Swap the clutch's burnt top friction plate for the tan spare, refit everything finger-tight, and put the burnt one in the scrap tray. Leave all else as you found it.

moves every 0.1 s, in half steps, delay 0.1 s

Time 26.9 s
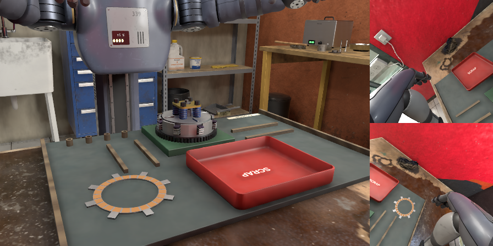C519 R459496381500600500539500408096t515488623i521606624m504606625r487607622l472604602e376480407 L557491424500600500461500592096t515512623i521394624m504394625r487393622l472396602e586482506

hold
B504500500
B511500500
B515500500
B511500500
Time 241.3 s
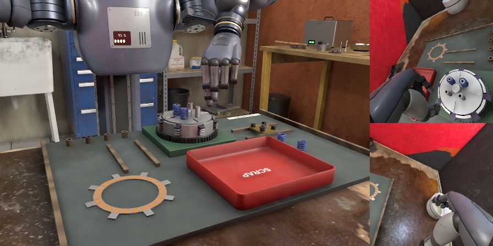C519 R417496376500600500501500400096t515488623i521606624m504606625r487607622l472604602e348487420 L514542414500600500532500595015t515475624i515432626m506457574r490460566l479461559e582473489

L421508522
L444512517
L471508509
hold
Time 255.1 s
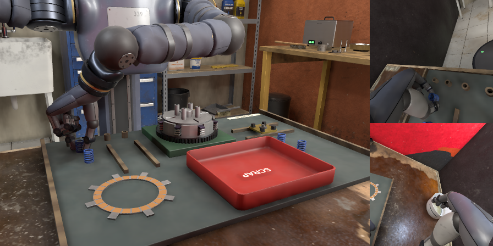C519 R417496376500600500501500400096t515488623i521606624m504606625r487607622l472604602e348487420 L450564396500600500595500468007t515469625i516438626m507455563r490457556l478458551e526511442

Lt500505500i499495500m500500503r500502504l501502502
Lm500500505r500501503l500501503
Lt500502500m499500506r500502507l501502506
Li500499500m499500503r500500504l500500504
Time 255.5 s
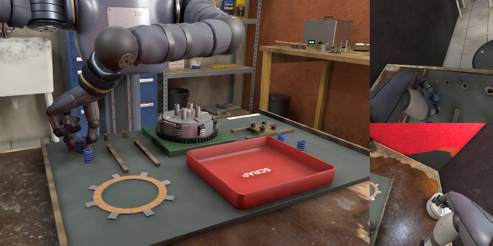C519 R417496376500600500501500400096t515488623i521606624m504606625r487607622l472604602e348487420 L450564396500600500595500468015t515474625i515433626m507456565r490458558l478460553e526511442

L500498500t500501500i500498500m500500502r500500504l500501502
L500474500t500502500i500498500m500500502r500500502l500500502e504478499
L501444502i500498500r500500502
L510426505500496500500m500500502
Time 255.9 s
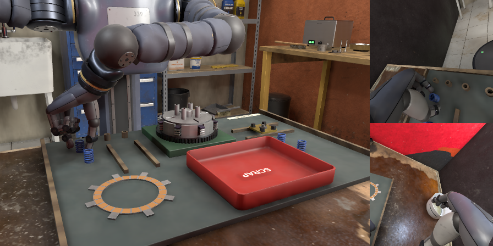C519 R417496376500600500501500400096t515488623i521606624m504606625r487607622l472604602e348487420 L450562396500600500595500468017t515475624i515431626m507456569r490458563l478460557e526509441

L523420509500490500500m500500502r500500502l501500501
L548434518500480500500m500500502r500501501
L575460527501470502500m500500502r500501501l500500501e603470536
L594482533501462502500m500500502r500501501l500501501
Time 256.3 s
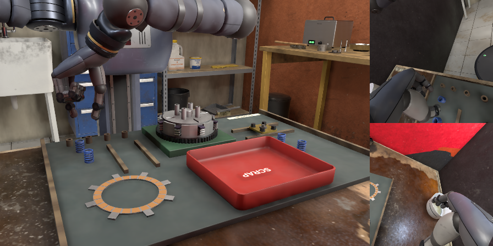C519 R416496376500600500501500400096t515488623i521606624m504606625r487607622l472604602e348487420 L455546398500600499597499476018t515476624i515429626m506456572r490459565l479460558e535501443

L602494536501458502500
L600502539501458502500m500500502
L600502539501460502500e602492581
L600502537501460502500e591488587
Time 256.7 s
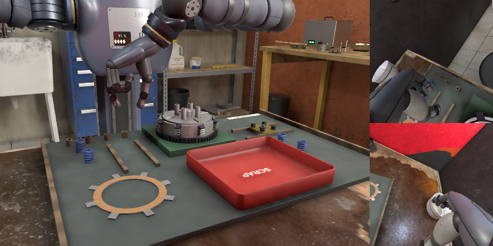C519 R417496376500600500501500400096t515488623i521606624m504606625r487607622l472604602e348487420 L477544406499600499600501507018t515476624i515429626m507456573r490460566l478461559e561498457

L600504537501458502500e580486592
L590504534501462502500
L577500528501468502500
L548500518502482499500
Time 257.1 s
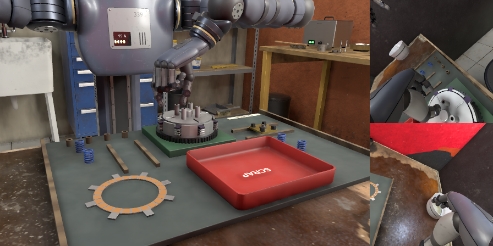C519 R417496376500600500501500400096t515488623i521606624m504606625r487607622l472604602e348487420 L498544414498600498593503537018t515476624i515429626m507456574r490460566l479461560e579496477

L517500506502494499500
hold
hold
L500514500
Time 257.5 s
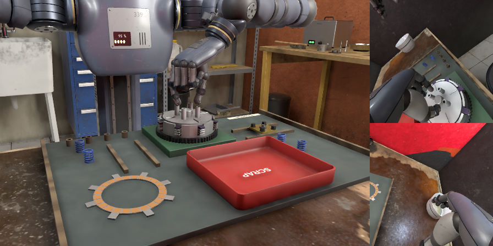C519 R417496376500600500501500400096t515488623i521606624m504606625r487607622l472604602e348487420 L504544416497600499589503545018t515476624i515429626m507456574r490460566l479461559e583496483

L500526500
L500530500
L499526498
L500518500
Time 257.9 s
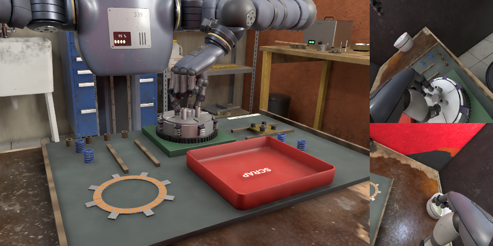C519 R417496376500600500501500400096t515488623i521606624m504606625r487607622l472604602e348487420 L504549416497600499589503545018t515476624i515429626m507456574r490460566l479461559e583498483

hold
hold
Lt501496500i500505500
Lt501495500i500506500
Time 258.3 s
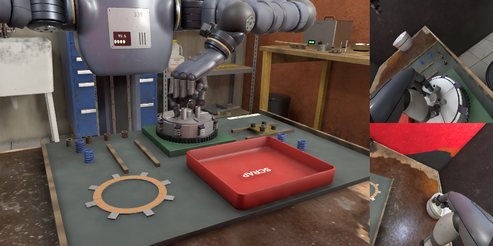C519 R417496376500600500501500400096t515488623i521606624m504606625r487607622l472604602e348487420 L504550416498600499589503545018t514476624i515430626m507456574r490460566l479461560e583499483

Li500506500
Lt500495500i500506500
Lt500495500i500506500
Li500501500
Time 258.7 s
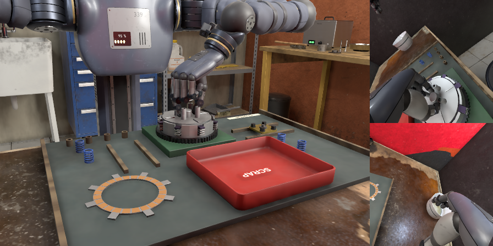C519 R417496376500600500501500400096t515488623i521606624m504606625r487607622l472604602e348487420 L504550416498600499589503545012t515473624i515435626m507456574r490460566l479461560e583499483

Lt500494500i500501499
Lt500494500
Lt500496499i501507499
Lt501491497i502514497m500501498r500500498l500499498
Lt501485495i503520494m500500497r500500497l501500497
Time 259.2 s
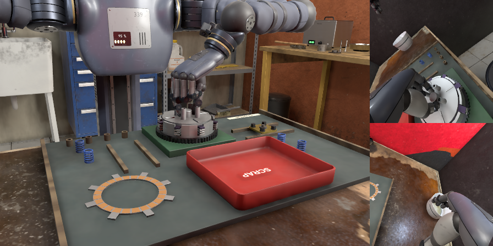C519 R417496376500600500501500400096t515488623i521606624m504606625r487607622l472604602e348487420 L504550416498600499589503545009t515470625i515436626m507456575r490460566l479461559e583499482

Lt502483494i504520493m500500497l501499497
Lt502481494m500500497r500500497l501499497
Lt502482494i503519493m500500497r500500497
Lm500500497l500500498
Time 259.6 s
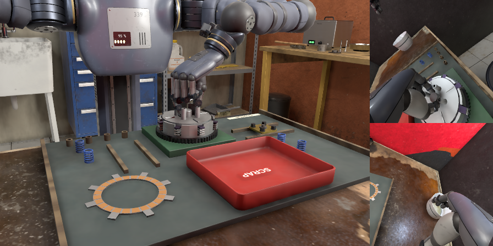C519 R417496376500600500501500400096t515488623i521606624m504606625r487607622l472604602e348487420 L504550416497600499589503545007t515469624i517438626m507456571r490460562l479460556e583499482

Lm500500497r500500497l500500498
hold
L500500500m500500497r500499497l500499498
L500486500
L501468502t502485496i503516495m500500497r500499498l500499498
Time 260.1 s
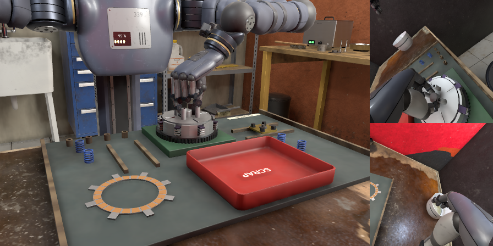C519 R417496376500600500501500400096t515488623i521606624m504606625r487607622l472604602e348487420 L504550416498600499589503545007t515469624i515439626m507456567r490459558l479460553e583499482

L501456502t501490498i502511497m500500497r500499498e501476502
L500452500t501491498i502510497l500499499e501472502
L500452500t501490497i502512496m500499498r499499499
L497454499t501487496i502513496r499499499
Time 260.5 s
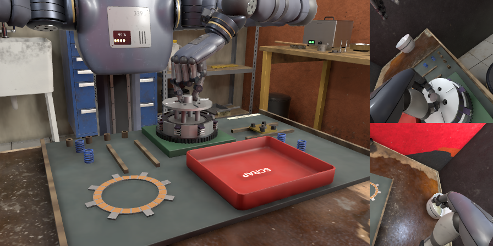C519 R417496376500600500501500400096t515488623i521606624m504606625r487607622l472604602e348486420 L504541416497600499589503545008t515470625i516438626m507456564r490458556l478458551e583495483

L490450495t502485495i502515495
L479452491t502483495i502516495
L455472478t502482494i502518494
L431498466t502481494r500499500e461482442
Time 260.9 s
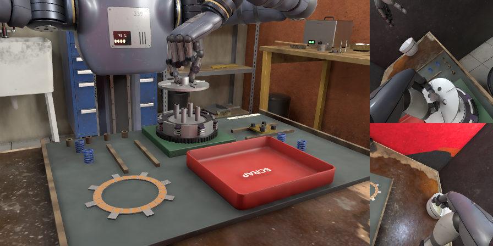C519 R417496376500600500501500400096t515488623i521606624m504606625r487607622l472604602e348487420 L501531415497600499589503545008t515470624i516439626m507455563r490458556l478458551e581490481

L420520458
L417536457
L421546462
L429548465
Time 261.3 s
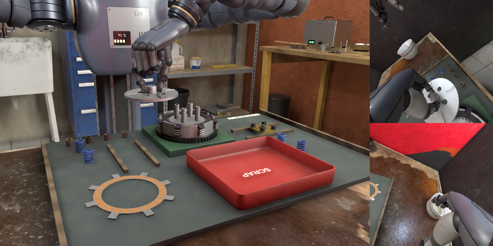C519 R416496376500600500501500400096t515488623i521606624m504606625r487607622l472604602e348487420 L483537406498600500589502545008t515469624i515439626m507455563r490457556l478458551e571489466

L448550475e460518462
L466552483e471516475
L481548490e481522484
L492542497
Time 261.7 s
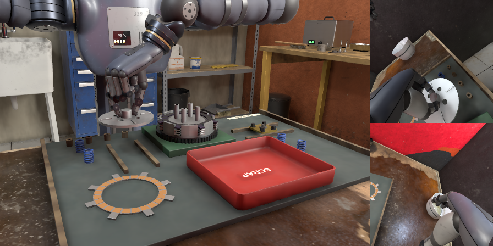C519 R416496376500600500501500400096t515488623i521606624m504606625r487607622l472604602e348487420 L473548400498600499589502545007t515469624i515439626m507455563r490457556l478458551e561493457

L497534499
L498528501
L500526500
L500526500
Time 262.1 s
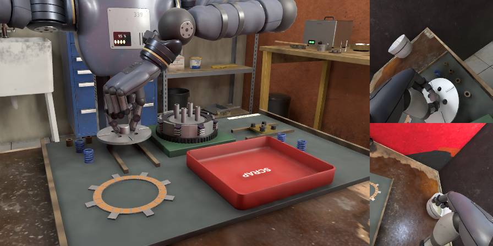C519 R417496376500600500501500400096t515488623i521606624m504606625r487607622l472604602e348487420 L472555400497600499589503545007t515469624i515439626m507455563r490457556l478458551e560498456

L500526500
L500522500
L501512502
L501504502
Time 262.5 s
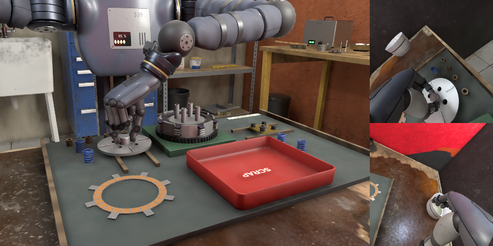C519 R417496376500600500501500400096t515488623i521606624m504606625r487607622l472604602e348487420 L472560400497600499589503545007t515469624i515439626m507455563r490457556l478458551e559501455

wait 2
Lt501491498i502510497
Lt499500500i500501500
Lt500502500i500498500
Lt500503500i499497500
Lt500503500i499496500
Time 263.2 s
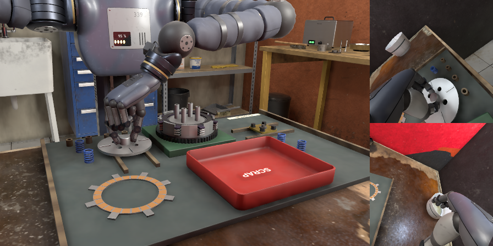C519 R417496376500600500501500400096t515488623i521606624m504606625r487607622l472604602e348487420 L472561400497600499589503545010t515471625i515437626m507455563r490457556l478458551e559502455

Lt500506500i499493500m500500502r500501502l500501501
Lt500506500i500495499m500503504r500500504l501502505
Lt500506500i500498499m500500505r500501504l500501503
Lm499502508l501501506
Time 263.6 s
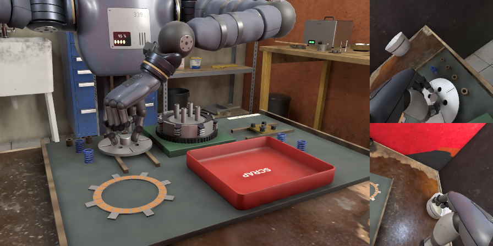C519 R416496376500600500501500400096t515488623i521606624m504606625r487607622l472604602e348487420 L472561400497600499589503545016t515475624i514431626m507456564r490458558l478459553e559502455

Lm499500506r500503504l500501504
L500488500m500500505r500502504
L500468500m500500502r500501504
L500452500t500498500m500500502r500500502l501500501e504470500
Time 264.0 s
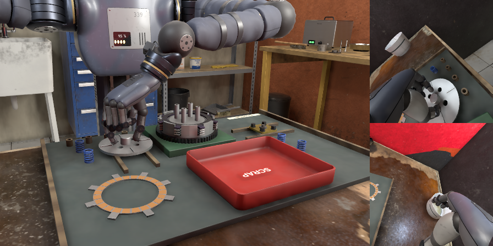C519 R417496376500600500501500400096t515488623i521606624m504606625r487607622l472604602e348487420 L472561400498600499589503545019t515478624i515431625m506457571r490459562l478461558e559501455

L500446500t500497500m500500502r500500502l501500501e500466500
L500458500
L501482502t500498500m500499501
L500496500
